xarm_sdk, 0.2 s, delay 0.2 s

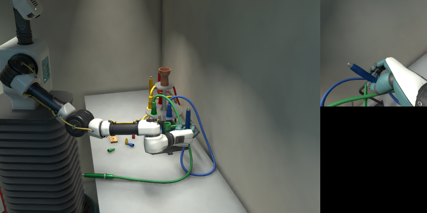R 742 -181 222, 22 97 -12, 97 -23 -5, 17, tips 18 29 125, 29 60 126, 4 62 125, -10 43 56, -22 42 51. Base. Camera 632 -1405 922, -1 90 -44, 100 2 1
arm.set_servo_cartesian([741.8, -180.9, 222.3, -157.2, -82.7, 54.2])
arm.set_gripper_position(152)
arm.move_thumb(17.6, 28.9, 124.7)
arm.move_index(29.2, 60.2, 126.2)
arm.move_middle(3.9, 62.0, 124.8)
arm.move_ring(-10.4, 42.8, 55.8)
arm.move_little(-21.9, 41.9, 50.5)
base.move(0.0, 0.0, 0.0)

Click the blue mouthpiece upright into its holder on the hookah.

arm.set_servo_cartesian([727.8, -222.5, 225.1, -166.4, -81.8, 63.6])
arm.set_gripper_position(372)
arm.move_thumb(15.7, 20.0, 124.5)
arm.move_index(26.4, 75.9, 124.7)
arm.move_middle(5.3, 75.0, 124.9)
arm.move_ring(-10.3, 41.1, 61.7)
arm.move_little(-21.4, 40.2, 55.3)
base.move(0.0, -0.1, 0.0)
